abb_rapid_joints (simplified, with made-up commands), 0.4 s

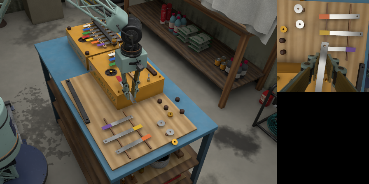R joints 31 30 97 -1 53 66, 685 -395 179, -1 -1 -100, -99 10 1, 20. Torso joints 17. Base. Camera 206 -1215 1072, 39 62 -68, 86 -51 3
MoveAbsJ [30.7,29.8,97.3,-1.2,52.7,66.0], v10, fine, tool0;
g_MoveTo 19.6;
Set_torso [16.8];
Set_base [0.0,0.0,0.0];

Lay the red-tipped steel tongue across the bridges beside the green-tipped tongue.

MoveAbsJ [22.5,30.8,93.9,-0.1,55.2,38.1], v300, fine, tool0;
g_MoveTo 12.0;
Set_base [0.0,0.2,0.0];
